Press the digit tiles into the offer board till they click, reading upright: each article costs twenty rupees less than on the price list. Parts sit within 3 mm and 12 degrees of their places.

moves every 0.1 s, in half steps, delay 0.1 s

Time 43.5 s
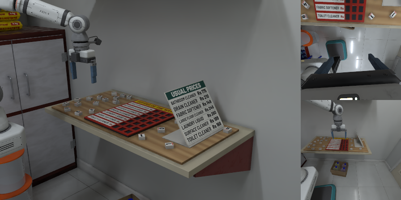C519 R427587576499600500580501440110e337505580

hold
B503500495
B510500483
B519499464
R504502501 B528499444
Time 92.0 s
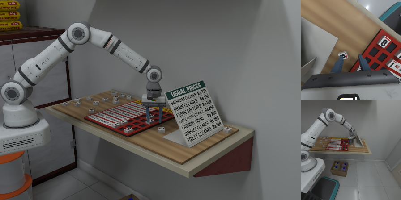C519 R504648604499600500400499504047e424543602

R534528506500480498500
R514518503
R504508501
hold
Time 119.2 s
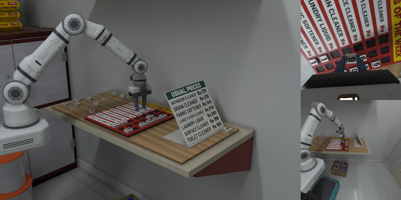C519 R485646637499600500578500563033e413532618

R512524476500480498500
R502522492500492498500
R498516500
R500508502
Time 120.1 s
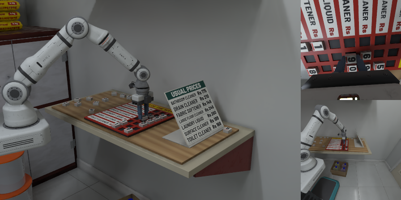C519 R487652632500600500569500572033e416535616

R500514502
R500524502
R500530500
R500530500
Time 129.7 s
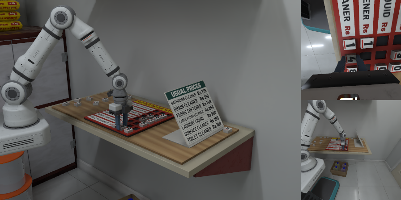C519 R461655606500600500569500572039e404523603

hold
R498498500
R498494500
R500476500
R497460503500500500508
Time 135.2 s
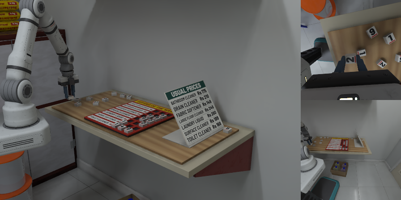C519 R382643695499600500584500554033e361512638

R585490424500580500500
R586494424500578500500
R586498424498578500500
R585500424498580500500
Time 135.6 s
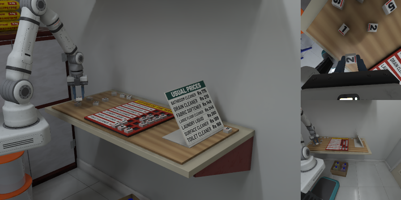C519 R399641679499600501600501500033e366510630

R586500424499580498500
R586498424499580498500
R586498424500578500500
R586500424500578500500
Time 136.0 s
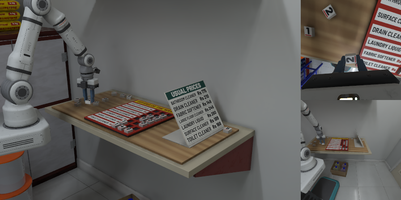C519 R416641663500600500584500446033e373510624

R586502424498580500500
R586502424498580500500
R586500424499578498500
R586500424499578498500
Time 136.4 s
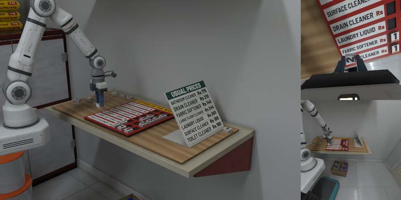C519 R433641648499600500542501409033e381511618

R585502424500580500500
R586504424500580500500
R586508424500578500500
R584512426498578500500
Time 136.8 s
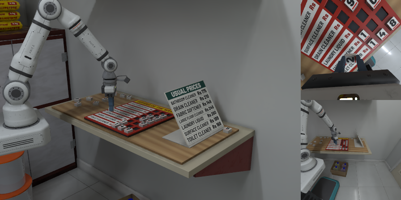C519 R451641632500600501486501401033e391515613

R579522429498574500500
R573530436499568498500
R557532450500552498500
R539528466500536498500
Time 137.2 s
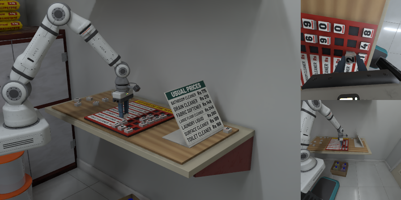C519 R466646618500600500440500420033e403522608

R519524482500518500500
R506522493498506500500
R502516500
R500510502
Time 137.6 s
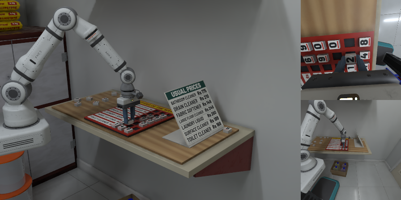C519 R470651614500600500431500428033e407525607

hold
hold
hold
R500504502
R500512502
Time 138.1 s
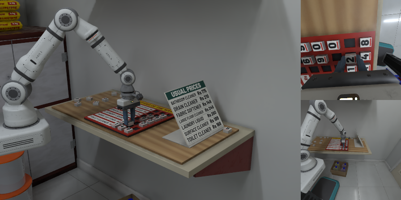C519 R470652615500600500431500428033e407525608

R500520500
R502526500
R500530500
R500528502
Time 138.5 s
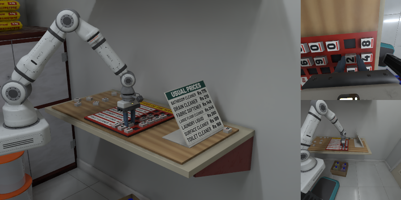C519 R470655615500600499431499428033e409527608

R500514502
R500498502
R500496502
hold
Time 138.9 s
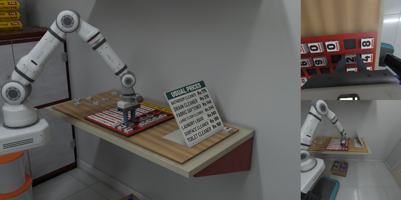C519 R470655615500600499431499428033e409527608

hold
R500496502502500499510
R500498502502500499506
hold
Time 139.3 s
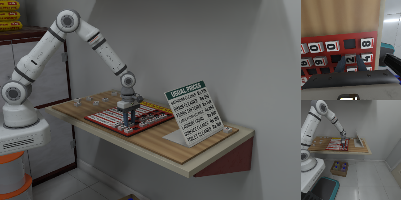C519 R470655615500600500431500428036e409527608

hold
R500496500500500500500
R500492500
R500476500
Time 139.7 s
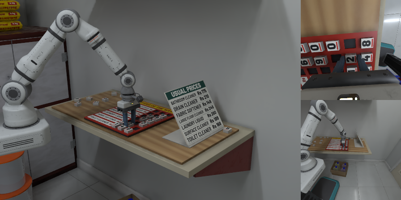C519 R470654615500600500431500428039e408526608

R495460503
R483450520500498500500
R465452541500496500503
R449462564500492500500
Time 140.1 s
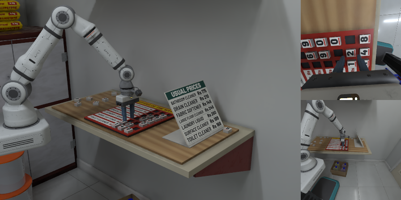C519 R467645619500600500432500427041e401521609

R435474579500492500500
R430484586500490500500
R430492586502490500500
R432496586502490500500
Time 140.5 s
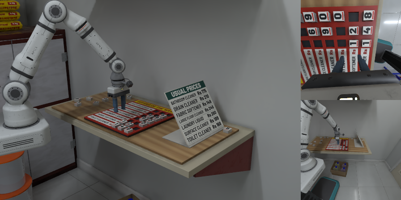C519 R453641636501600500437500422042e391516616

R432498586502490500500
R430498586500490502500
R430498586500492502500
R432500586502492500500
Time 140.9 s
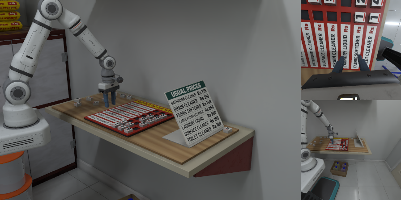C519 R439641654500600499442500418042e384514623

R432500586502490500500
R430500586502490500500
R430500586502490500500
R432500586502490500500
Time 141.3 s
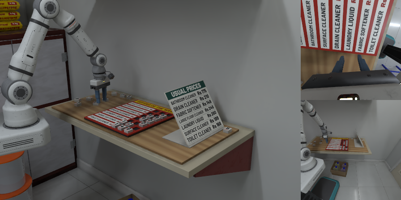C519 R425641671501600500448500414042e378513630

R432498586500490502500
R432500586500492502500
R430500586502492500500
R430500586502490500500
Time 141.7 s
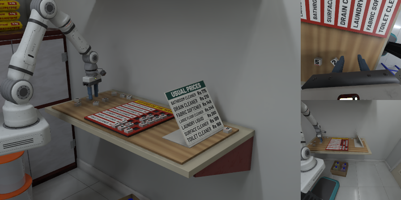C519 R411641689500600500454500411042e372515638

R430500584502490500500
R432504586500490500500
R432506586500490502500
R432510586501490502500
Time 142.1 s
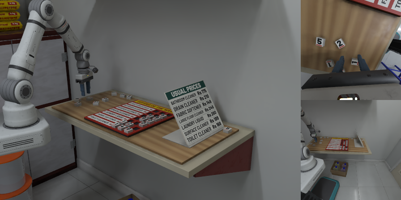C519 R397642707501600499460500408042e367518648

R433518582502492500500
R438530576502492500500
R447540565502492500500
R464540545
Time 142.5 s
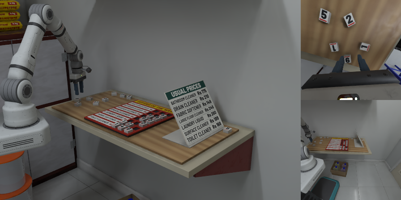C519 R384647723500600500466500406042e363524659

R479530526
R491518510
R497510503500498500500
hold
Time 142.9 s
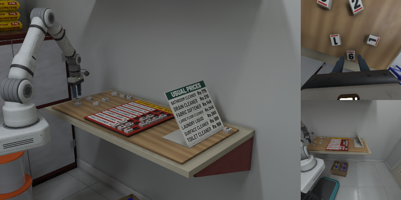C519 R382652726500600500467500406042e363527663

hold
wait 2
R502516499500502500500
R503530497
R502528499
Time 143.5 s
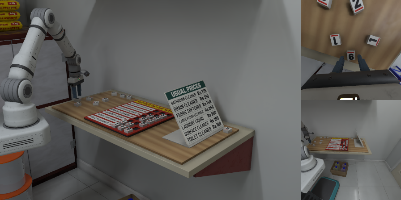C519 R382654726500600500467500406042e363529665

R500514500500500500476
R500506500
hold
hold
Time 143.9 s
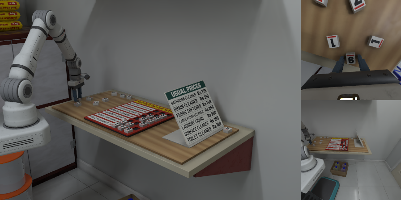C519 R382657726500600500466500406037e364530666

R500500500
hold
hold
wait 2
R500478500
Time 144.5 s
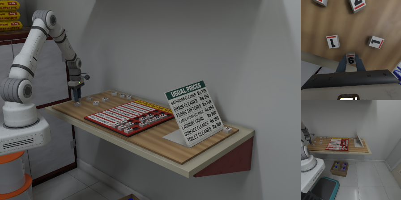C519 R382658726500600500466500406027e364530666

R503456497500502500500
R515442479500510500500
R533444457500520500500
R553452437500530502500
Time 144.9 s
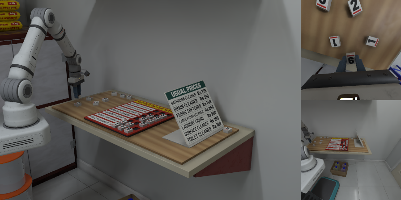C519 R384649723500600500462500407027e364524658

R562464423500536502500
R567476418500540500500
R567484418498540500500
R568490416498540500500
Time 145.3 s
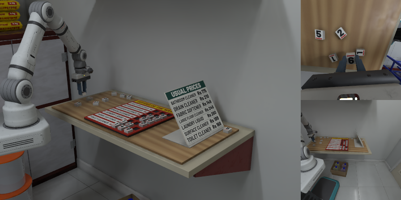C519 R397642708500600501440500420027e368517647

R568494416498540500500
R570496416500540498500
R569498418500540498500
R567500418498540500500
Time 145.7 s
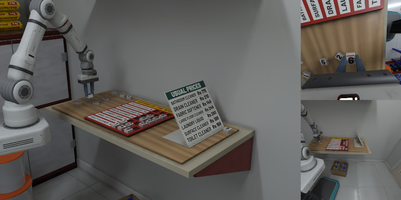C519 R411641690500600501419500441027e373514637

R568500416498540500500
R568498416500540500500
R568498416500540500500
R567500418498540500500
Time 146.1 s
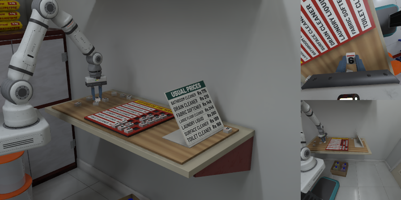C519 R424641673500600501406500466027e378513630

R569500418498540500500
R569500418499540498500
R568498416500540498500
R567500418500540500500
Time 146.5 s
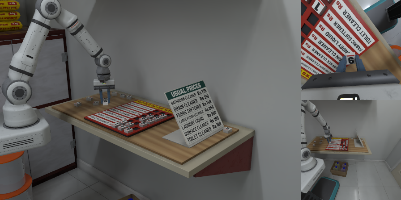C519 R438641656500600500400500495027e384514623

R569500418498540500500
R569502418498540500500
R568500416498540500500
R568500416500540500500
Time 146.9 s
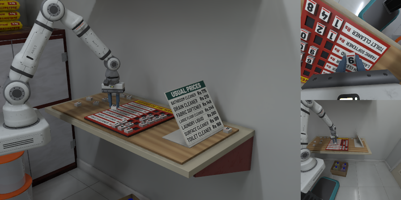C519 R452641639500600500403500523027e392516616

R567504418500540500500
R567508418499540498500
R567512418499538498500
R565520421500536500500
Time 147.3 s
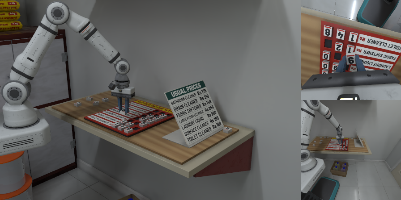C519 R466642622500600500413500550027e400520609

R558528430500534500500
R544532445498526500500
R530528462499518498500
R515524481500510498500
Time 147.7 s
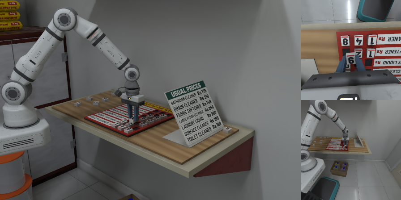C519 R477648608499600500426500567027e409526604

R506522493500504500500
R500516500
R500508502
hold
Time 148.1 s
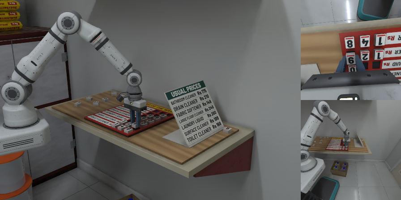C519 R478652607500600500428500570027e411528603

hold
hold
R500508502
R498514501
R498524501
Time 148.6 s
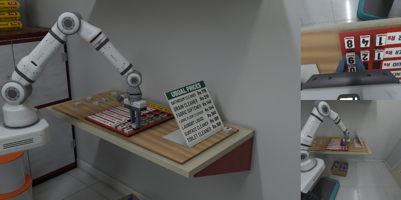C519 R478653607500600500428500570027e412529604

R500528500
R500530502
R500532500500498500500
R500518500
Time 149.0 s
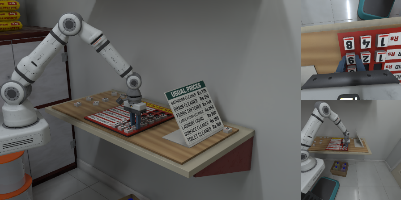C519 R478655607501600500428501570027e413530604

R500500502
R500498502
R500496502
hold
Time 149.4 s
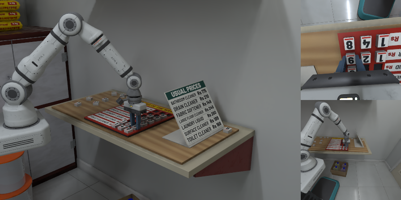C519 R478655607500600500428500569027e413530604

hold
R500498502500500500510
R500500502500500500506
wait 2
R500498502
